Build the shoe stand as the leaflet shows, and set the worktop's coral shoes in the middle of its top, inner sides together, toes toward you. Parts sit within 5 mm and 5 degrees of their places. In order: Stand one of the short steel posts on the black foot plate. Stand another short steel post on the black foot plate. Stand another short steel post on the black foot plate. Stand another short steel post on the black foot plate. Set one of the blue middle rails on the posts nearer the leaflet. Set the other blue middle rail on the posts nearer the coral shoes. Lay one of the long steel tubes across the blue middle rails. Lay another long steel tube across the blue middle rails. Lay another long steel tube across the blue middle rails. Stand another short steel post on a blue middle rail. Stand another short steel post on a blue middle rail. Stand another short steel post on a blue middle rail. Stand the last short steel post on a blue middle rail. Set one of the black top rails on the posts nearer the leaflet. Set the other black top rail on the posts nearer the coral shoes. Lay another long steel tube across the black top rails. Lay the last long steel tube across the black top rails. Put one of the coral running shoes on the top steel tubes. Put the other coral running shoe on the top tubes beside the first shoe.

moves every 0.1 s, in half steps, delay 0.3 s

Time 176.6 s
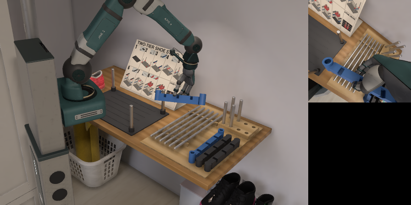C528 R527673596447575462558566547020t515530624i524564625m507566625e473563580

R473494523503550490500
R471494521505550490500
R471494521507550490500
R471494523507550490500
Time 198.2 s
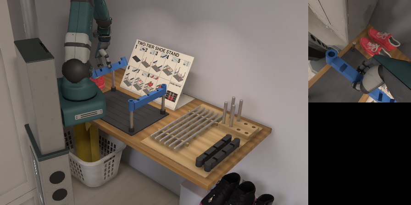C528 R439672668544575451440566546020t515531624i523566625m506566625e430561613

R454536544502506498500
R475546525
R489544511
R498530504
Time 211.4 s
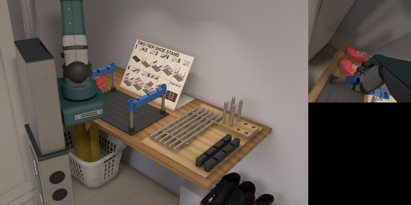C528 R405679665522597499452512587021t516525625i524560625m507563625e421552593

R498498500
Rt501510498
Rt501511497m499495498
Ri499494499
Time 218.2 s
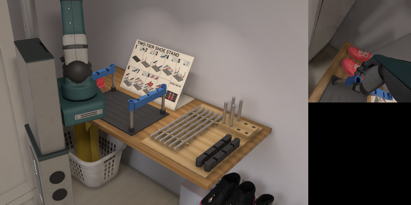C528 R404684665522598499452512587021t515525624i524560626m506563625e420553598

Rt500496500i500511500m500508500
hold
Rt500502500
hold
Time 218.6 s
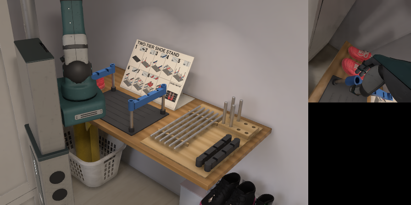C528 R404684665522598499452512587041t515517625i524571626m506573625e420553598

R500492500
R500478500
R500466500
R500462498
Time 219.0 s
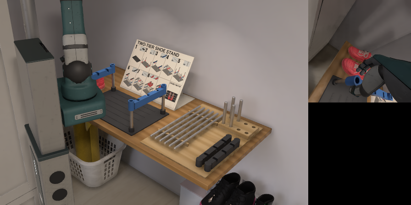C528 R404684665522598499452512587044t515517625i524576626m506576625e419553598

R500464498
R502468500
R502478500
R500490500
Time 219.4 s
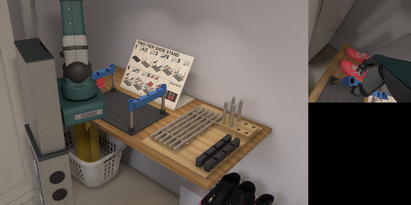C528 R404677665522598499452512587044t515517625i524576626m506576625e421551592

hold
hold
hold
hold
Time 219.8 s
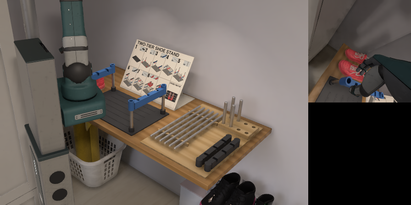C528 R404673665522598499452512587044t515517625i524576626m506576625e422550587

R520500493502500498500t500512500i500487500m501488500
R545500484502502494500
R567500475500502492500t500507500i500493499m500493500
R584502470501504488500t500504500i500497499m500496500
R596502469497504486500t500502499i500497499m500498499
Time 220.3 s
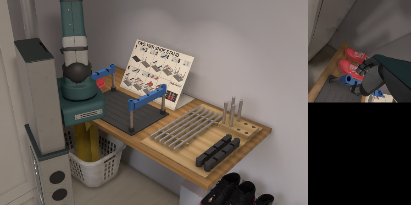C528 R407673664523597500452512587032t515523625i524570626m507570625e422550587

R604502467491504484500t500502500i500499500m500498500
R606500465487504483500t500503499i499499500m500498500
R608502465487504485500t500499500i500501500m500501500
R610502466489504485500t499500500m499500500
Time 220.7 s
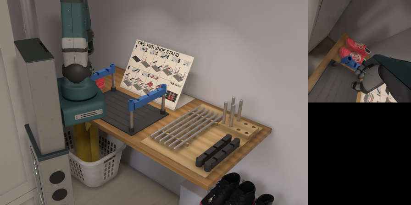C528 R425673657531595497456517588020t515529624i524563625m507564625e426549581

R612502464489504485500t500499500m500501500
R612502464491502486500
R610502464493502486500
R612502462495504486500
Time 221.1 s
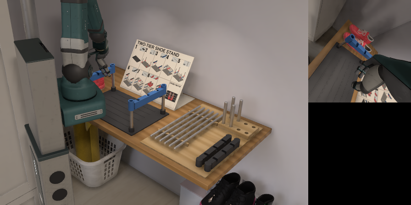C528 R447674650541591488461529587020t515529624i524564625m506564625e428548578

R612502460497504484500
R612502460501502482500
R610502460503504480500
R608502458501504478500
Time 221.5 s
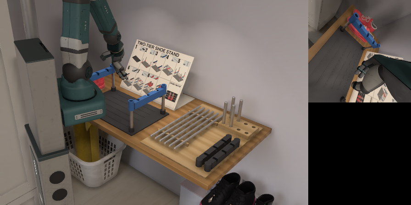C528 R469674642549585483466537587020t515529624i524564625m507564625e431548578

R608502458499504478500
R608502460495504482500m500499500
R610504460489502487500
R608514460482500495500
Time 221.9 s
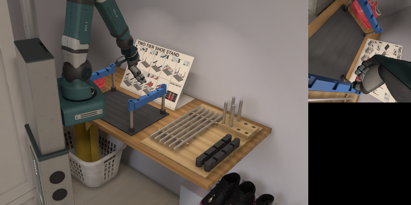C528 R491674635560578482474540588020t515529624i524564625m507564625e436549580

R604524461476494505500
R588536468469488516500
R567548475465482526500
R555552479466478532500
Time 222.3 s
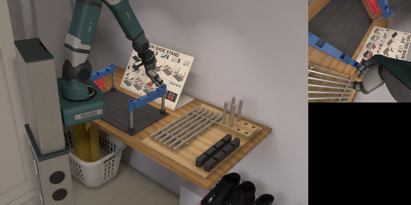C528 R513676627564572475477550583020t515529624i524564625m507564625e446551584

R547556482470478533500
R533566490476482529500
R520578497485488523500
R506576504491492514500
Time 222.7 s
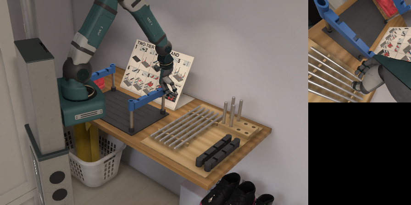C528 R527687622554576464455562564019t515529624i524564625m507563625e463560592

R496568508
R492554508
R494538506500500500500
R496520502
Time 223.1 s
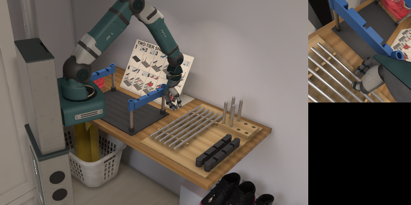C528 R530703621545580460440560553019t515529624i524564625m507563625e478574600

R498506500
hold
R500500500
hold
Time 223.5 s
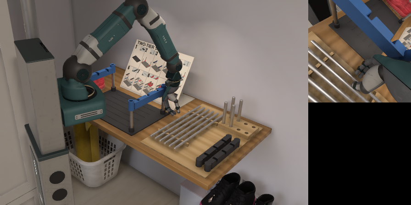C528 R529710622545580460440560553019t515529624i524564625m507563625e482579603

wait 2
R500514500
R502530500
R506536498
R508534496
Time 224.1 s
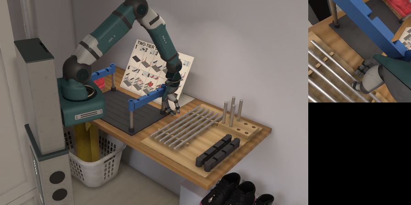C528 R529711622545580460440560553019t515529624i524564625m507563625e482579603

R508528492
R509522490
R506512494
hold
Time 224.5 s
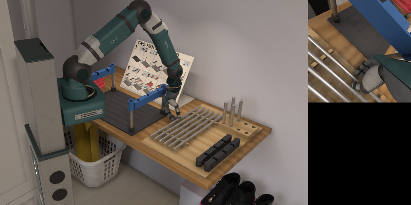C528 R530718622545580460440560553019t515529624i524564625m507563625e485584605

hold
Rt500504500i500497500m500496500
hold
Ri500496500m500495500
Rt500503500i500496500m500495500
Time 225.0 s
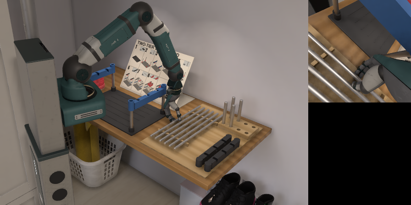C528 R531720621545580460440560553019t515529624i524564625m507563625e487586605

Rt500503500m500495500
Ri500496500m500501500
Rt500499500i500501500m500499499
Rt500504498i499499499m499496498
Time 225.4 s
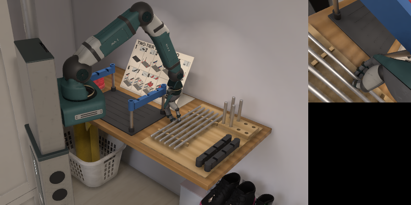C528 R531720621545580460440560553010t515534624i524559625m507558626e487586605

Rt501508498i499497499m499493498
Rt501511497i499495499m499493498
R500498500
R500484500m500493497
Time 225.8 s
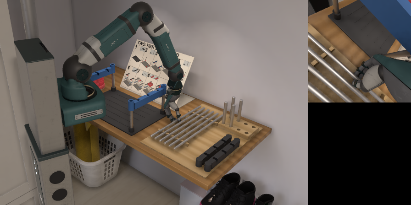C528 R531720621545580460440560553009t515534624i524559625m506558625e487586605

R500468500i499495498
R500446500
R498430498
R500416498
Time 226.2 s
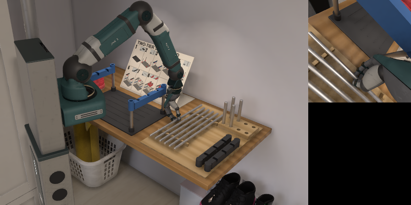C528 R531718621545580460440560553007t516535624i524558625m506557626e487585604

R500406500
R498402500
R496402502500504500500
R486408505500514500500
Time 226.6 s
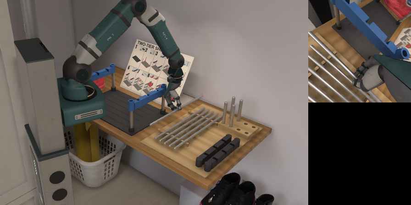C528 R531702621546580460440560553007t516535624i524558625m507557626e480576600

R471418511500524502500
R461444512500530502500
R457472514500534502500
R457490514500536500500t500511497i499496499
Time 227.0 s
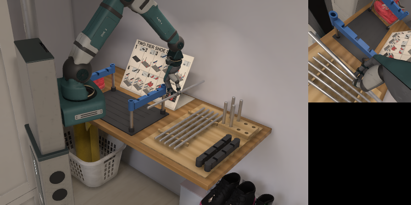C528 R529681621543580458444560557007t516535624i524558625m507557626e470565595

R457496514500536500500
R457498514500536500500
R455498514500534500500
R455498512500534500500
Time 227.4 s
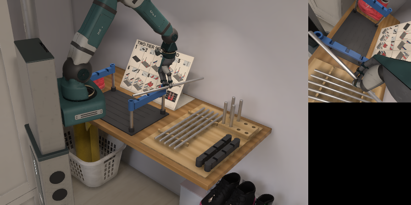C528 R519675624530580448460560569007t516535624i523558625m507557626e462560593

R455498512500536502500
R457498512500536502500
R457498514500536500500
R453498514500536500500
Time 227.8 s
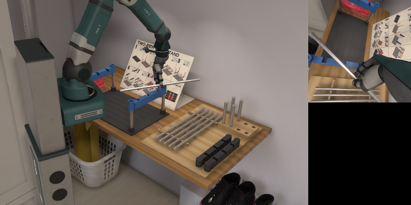C528 R508675627516580442480560577007t516535624i523558625m507557626e458558593

R447498513500534500500t499510496m499494497
R441498515500534500500
R431500516500536500500
R423502520500536500500
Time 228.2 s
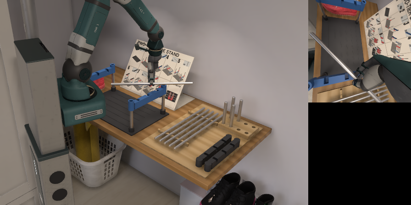C528 R497674629499580440502560580007t516535624i523558625m507557626e454556593

R417502522500536500500
R415502522500534500500
R411502521500536500500
R411502521500536500500
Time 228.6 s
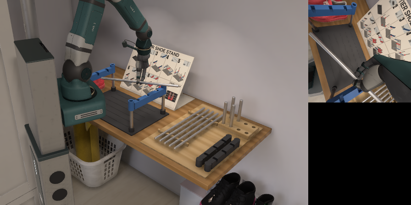C528 R481675634483580443523560577007t515535624i523558625m506557625e447554592

R413504522500534500500
R421514520500532500500
R433524517500526500500
R459530510498516500500
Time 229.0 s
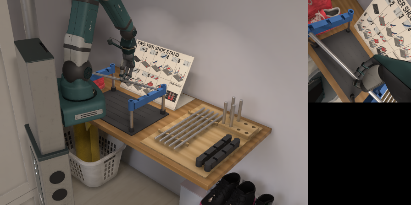C528 R461675639469580449542560568007t515535624i523558625m506557625e440552591

R484532503500508500500
R498520500
R500506500500500500500
R500500500
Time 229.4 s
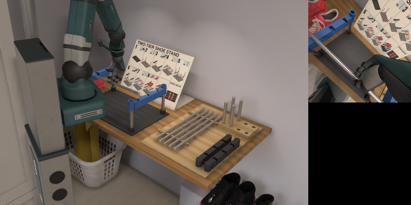C528 R449681642460580454552560560007t515535624i523558625m506557625e437552593

hold
hold
R500502502500496500500
R500504504500494500500
R500506502
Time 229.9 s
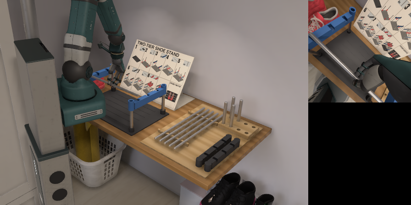C528 R449682642460580455553560560007t515535624i523558625m506557625e437553596

R500508500
R500510498
R500510500t499510497
R500512500
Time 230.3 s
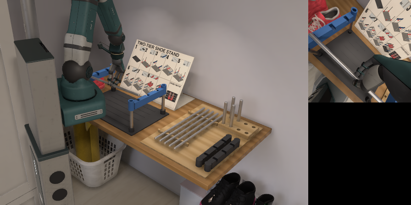C528 R449683642461580454551560561007t515535624i523558625m506557625e438553597

R500514500
R500516500
R500514500
R500512500
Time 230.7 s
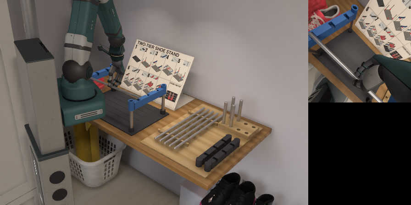C528 R449686642461580454551560561007t515535624i523558625m506557625e438554599

R500510498
hold
hold
R500500500
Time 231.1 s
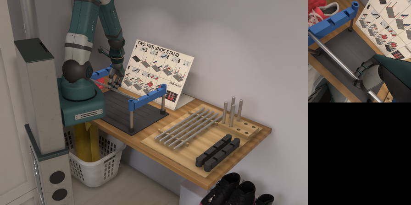C528 R449689642461580454551560561007t515535624i523558625m506557625e439556601

hold
Rt499508498i500497499m500496499
Rt500503499i500499499m500499499
Rt500499500i500501500m500501500
Rt500497500i500503500m500503500
Rt500496500i500504500m500504500
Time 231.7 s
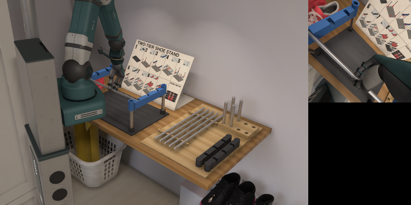C528 R449690642461580454551560561008t515535624i523558625m506557626e440556602

hold
Rt500499500i500503500m500504500
hold
R502498500t501500500
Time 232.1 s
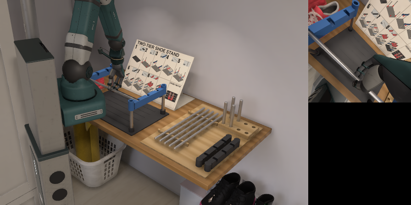C528 R449690642461580454551560561013t515532624i523560625m506560626e440556602

R506484506
R511468513t500499500
R510448509
R514434499
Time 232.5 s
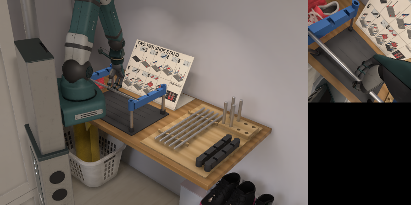C528 R449689642461580454551560561018t515531624i523563625m506564626e440556602

R543446486
R577470474
R598488469
R602496467
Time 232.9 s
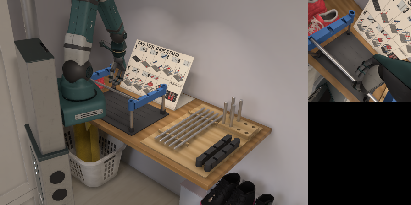C528 R451679644462580454551560561019t515530624i523563625m506564626e437553594

R602500465
R604502467
R604502467
R604502465
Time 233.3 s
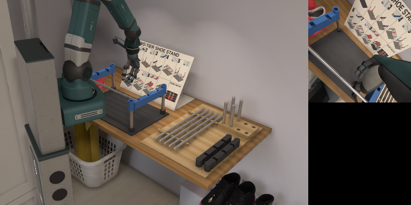C528 R470675637461580454551560561019t515530624i523563625m506564626e443552591

R604502465
R604502465
R604502467500496500500
R602504467500490500500
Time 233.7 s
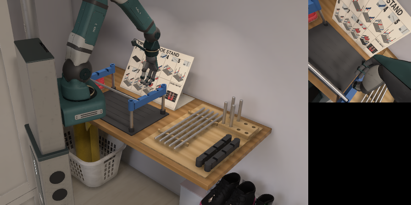C528 R493675630461580454551561561019t515530624i523563625m506564626e453555591

R588512472500476498500
R569518480502462498500
R543520490500454498500
R518520497500450500500
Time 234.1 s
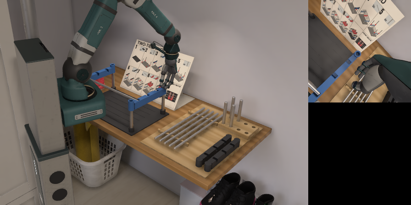C528 R515675623462579452549561563019t515530624i523563625m506564626e465561591

R508520498500446500500
R508522498500448498500
R508522498500448498500
R508522498500448500500
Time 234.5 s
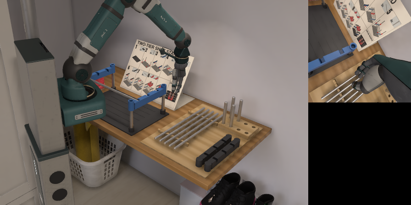C528 R526679619480580443526560575019t515530624i523563625m506564626e472565593

R508520496500448500500
R508520496500448500500
R508520496500448500500
R508522496500448500500
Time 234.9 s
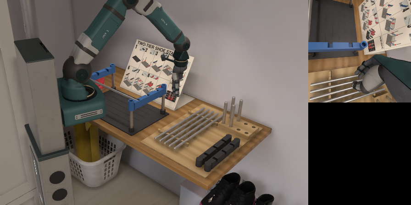C528 R529684619504580440495560580019t515530624i523563625m506564626e474567594

R508522494500450500500
R508524494500450500500
R506540494500454500500
R506558494500462500500
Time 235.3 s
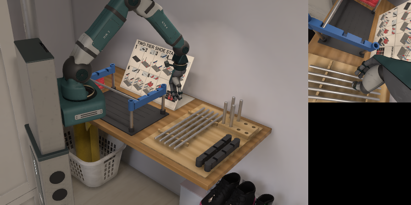C528 R532688618527580446464560572019t515530624i523563625m506564626e475569595

R504568496500476500500
R502566500
R500554500500498498500
R500542500
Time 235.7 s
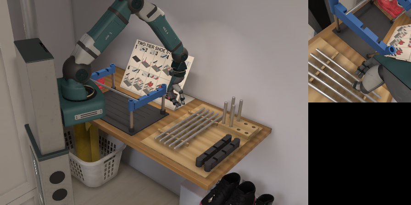C528 R534697618543580458442560555019t515530624i523563625m506564626e479573597

R500522500
R500506500500500500500
hold
hold
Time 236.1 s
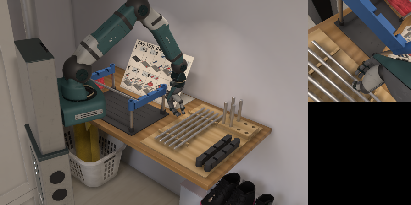C528 R534710618545580460440560553019t515530624i523563625m506564626e484580600

hold
R498514500
R498530500
R502536498
R506534494
